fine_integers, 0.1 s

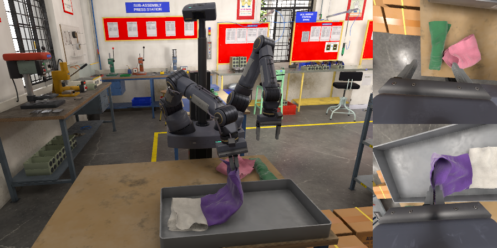R 632 28 192, 13 17 -98, -6 -98 -17, 3. L 331 282 197, 0 0 -100, -1 -100 0, 90. Base. Camera 1442 -224 665, -95 8 -32, 9 100 -3
63249,2810,19154,-29634,1043,-1787,297,33052,28239,19739,31379,-102,-49,8986,0,0,0

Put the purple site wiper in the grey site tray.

63220,4855,17464,-29630,1043,-1821,28,33052,28232,19739,31372,-102,-55,8986,-3,-8,0
